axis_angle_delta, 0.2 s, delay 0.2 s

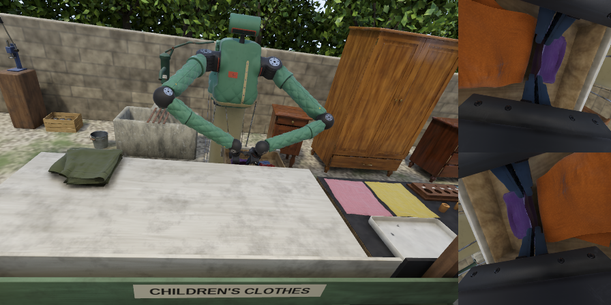R 470 21 727, -48 22 -85, 87 1 -49, 4. L 470 101 728, -48 -23 -85, -87 0 49, 4. Base. Camera 1838 -256 1565, -86 14 -48, 9 99 12

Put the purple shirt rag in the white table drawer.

right position: 0.1 -0.1 -0.4; rotation: -0.12 -0.88 -0.45 0.1; gripper: 0.6
left position: 0.2 0.1 -0.4; rotation: 0.24 -0.94 0.25 0.1; gripper: 0.6
base: 0.0 0.0 0.0
